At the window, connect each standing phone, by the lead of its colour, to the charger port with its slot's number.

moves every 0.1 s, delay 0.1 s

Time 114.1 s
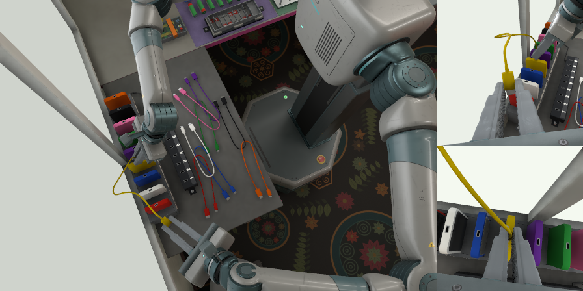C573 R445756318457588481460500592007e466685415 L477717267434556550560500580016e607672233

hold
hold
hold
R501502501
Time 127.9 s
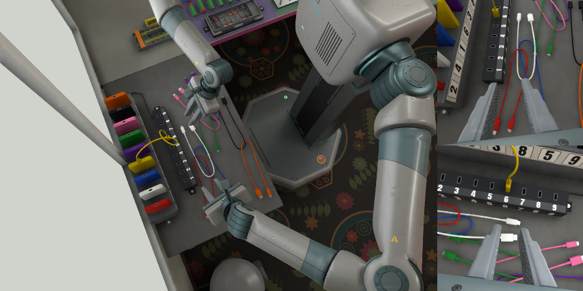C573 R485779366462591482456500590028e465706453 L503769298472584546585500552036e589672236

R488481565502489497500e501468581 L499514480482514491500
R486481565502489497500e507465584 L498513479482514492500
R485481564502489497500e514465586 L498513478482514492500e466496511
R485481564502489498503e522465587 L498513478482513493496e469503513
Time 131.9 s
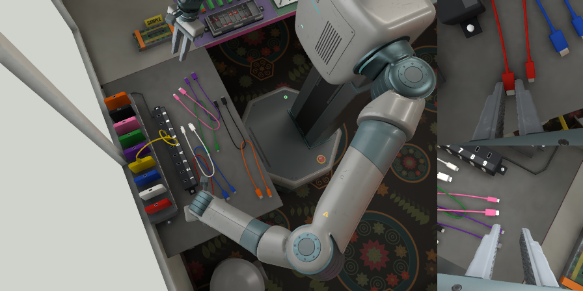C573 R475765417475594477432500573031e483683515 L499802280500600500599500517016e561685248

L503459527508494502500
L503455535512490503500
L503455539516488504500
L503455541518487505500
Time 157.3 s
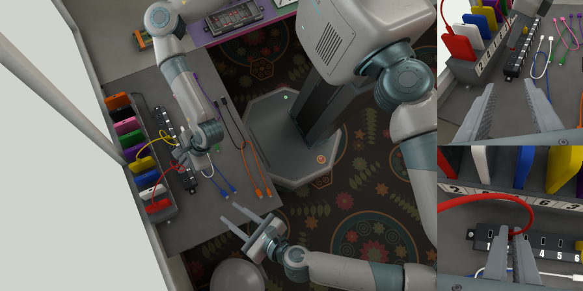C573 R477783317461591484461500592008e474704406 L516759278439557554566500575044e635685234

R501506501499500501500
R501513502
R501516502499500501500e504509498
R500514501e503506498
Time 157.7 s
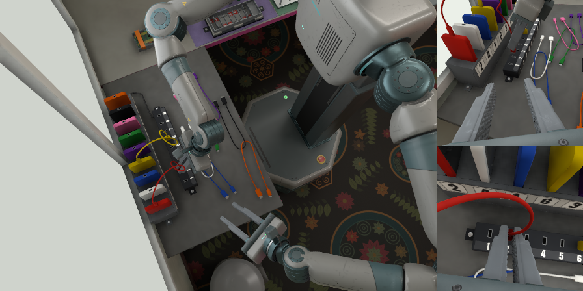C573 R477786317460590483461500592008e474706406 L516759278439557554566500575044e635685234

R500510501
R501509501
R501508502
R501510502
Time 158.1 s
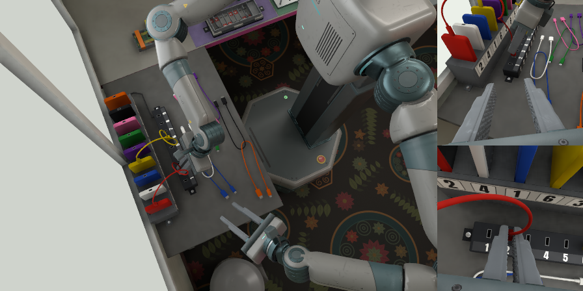C573 R476789317460590483461500592008e475707406 L516759278439557554566500575044e635685234

R501512501
R500512501
R500511501
hold
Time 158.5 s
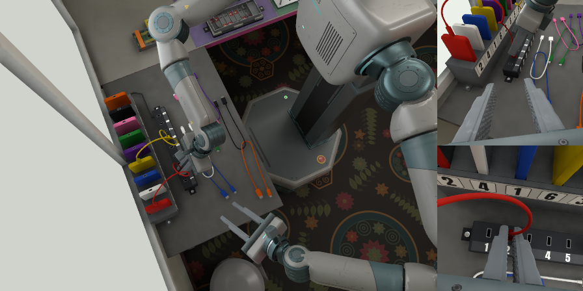C573 R477791317459590483461500592008e475708406 L517759278439557554566500575044e635685234

hold
hold
R500504502
R500500502
R500498502
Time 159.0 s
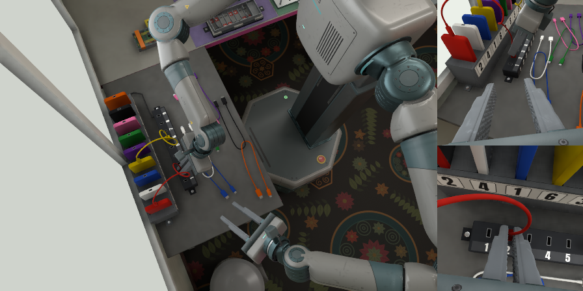C573 R477791317459590483461500592008e475708406 L517759278439557554566500575044e635685234

R501497502
hold
hold
R501497501
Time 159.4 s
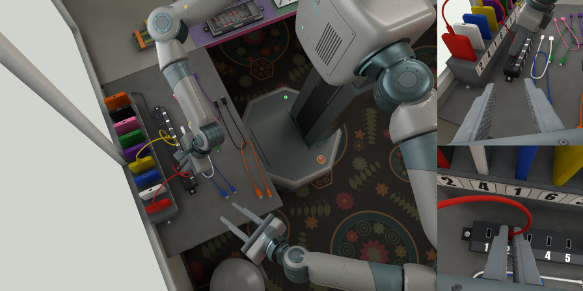C573 R477791317460590483461500592008e475708406 L516759278439557554566500575044e635685234

hold
R501498501
R501500501
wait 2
R501501502500500500511
hold
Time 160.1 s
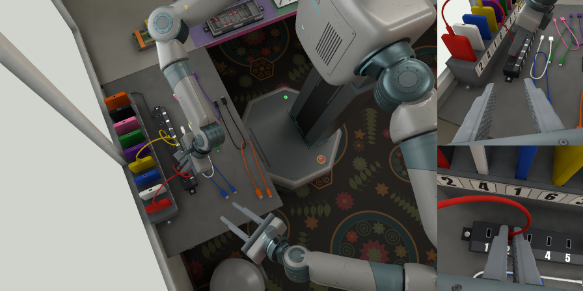C573 R477791317460590483461500592008e475708406 L516759278439557554566500575044e635685234

hold
R500499501
R503494502 L502500503498498498500
R508485505 L503501506496493495500
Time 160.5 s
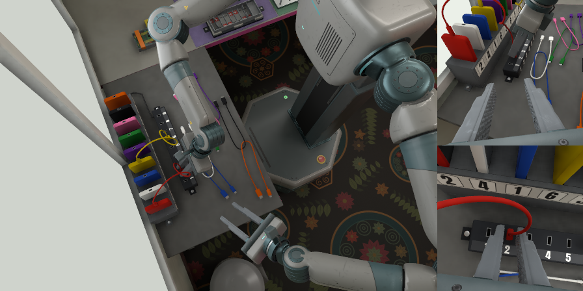C573 R477791317460590483461500592019e475709406 L516759278439557554566500575044e635685234

R516479509500500500503e497490499 L505502509494489493497
R525479513e497491500 L505502511494487492500
R532482516500500500503e499494498 L505501511495488492500
R538487519500499500500e500499499 L505501511495488492500
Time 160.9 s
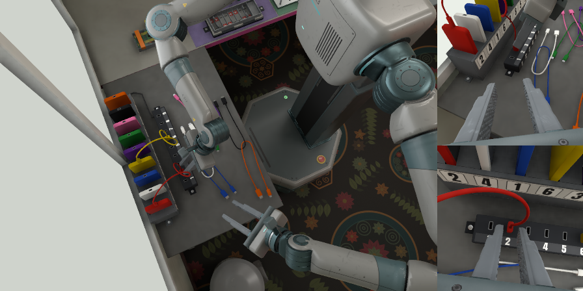C573 R481786319460590483461500592022e474706407 L518760280438564545559500581041e636682234

R541489521500498500500e501501499 L505502510495487491500
R542491524501495499500e500501501 L505502511495485490496
R534492525501490497500e495497509 L506503512495484489500
R523494525502484496500 L507503513495483488500
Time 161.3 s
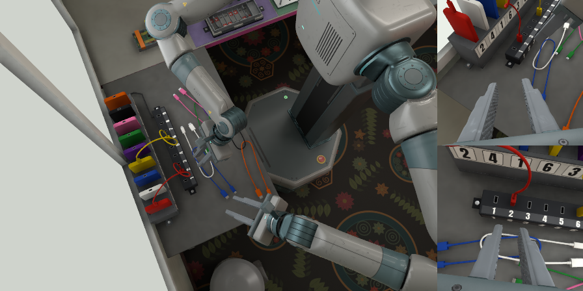C573 R496782326461590481457500590025e474706408 L520761284440574530545500589037e633681234

R509495523503480495500 L507503513495482488500
R500496520504478495500 L507503513496481487496
R495497518504477495500 L508502513496481487500
R494497517504477495500 L509503513497482486500
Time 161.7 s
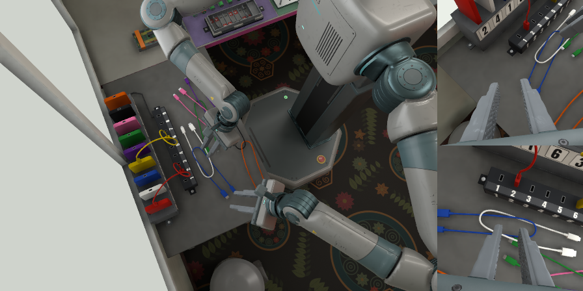C573 R499780333470593477438500579025e469701417 L522763288446583514525500597033e624682233

R493497517504477495500 L510502514498482486500
R493497518505477496500e488479526 L510502515499482486497
R492497518505477496500 L510502514499484487500
R492497518505477497500 L508501512499487489500
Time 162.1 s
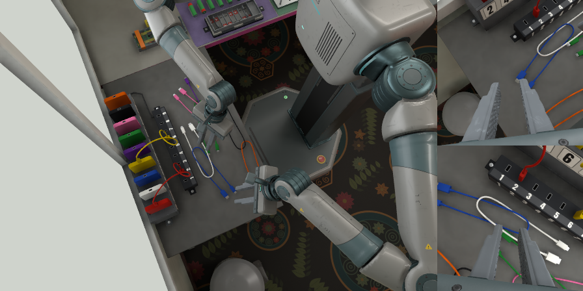C573 R497780338481595475422500562025e466697425 L525764291457590503507500600030e614683233

R492497518505478497500 L506501508500491493500
R493497518506477497500
R493497519506477498500
R492496519506477498500 L501499502500500500500
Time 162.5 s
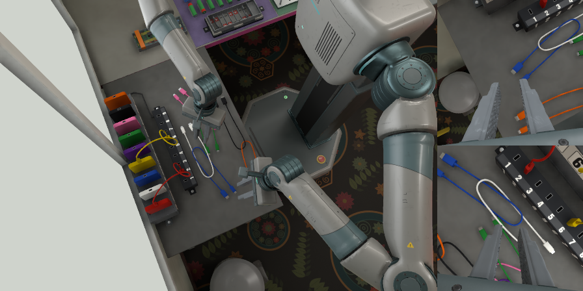C573 R494779344492597478407500536025e463689433 L527764294466594498495500600030e605684233

R492496519506477499500e496482511
R491496519506477499500e497482508
R491497520506477499500e498484506
R491497520506477500500 L501499501
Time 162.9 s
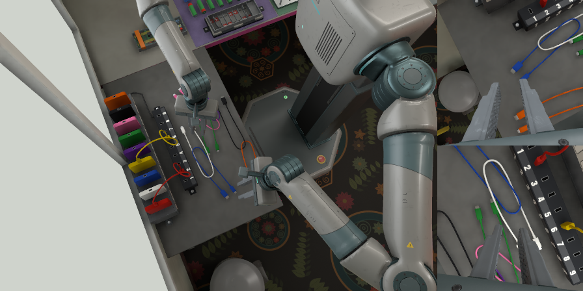C573 R491778350498599483401500510025e462683437 L527764294466594498495500600030e605684233

R491497520506477500500
R490497520506477501500
R490496520506478501500
R490497520506478502500
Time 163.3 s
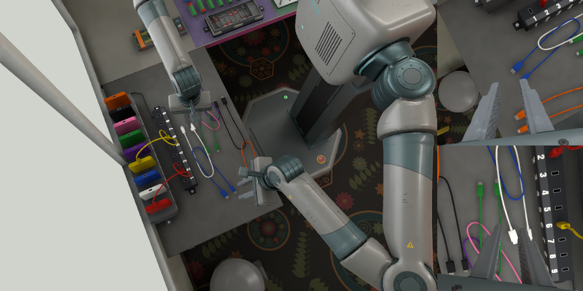C573 R489778356502599489401500487025e461680438 L527764294466594498495500600030e605684233

R490499520506477502500
R490505519506478502500
R492519516505481502500e500504498
R493532513504485502500e501514495
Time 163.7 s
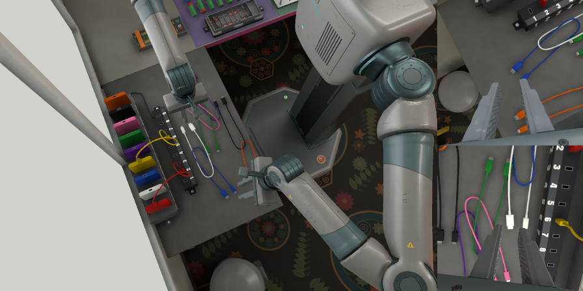C573 R485778363501600497409500459025e461678440 L527764294466594498495500600030e605684233

R496538508e502520492
R498533505
R500522502
hold
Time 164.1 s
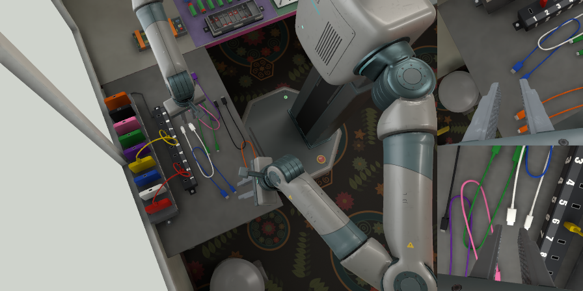C573 R483789365500600500414501450025e461683438 L527764294466594498495500600030e605684233

hold
hold
R501501501
R500509501500499500500
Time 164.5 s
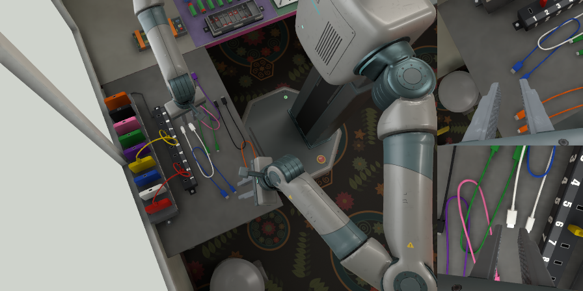C573 R483791365500600500414500450025e462685437 L527764294466594498495500600030e605684233

R500518500499498500500
R500526500
R501529500499498500500
R501525501
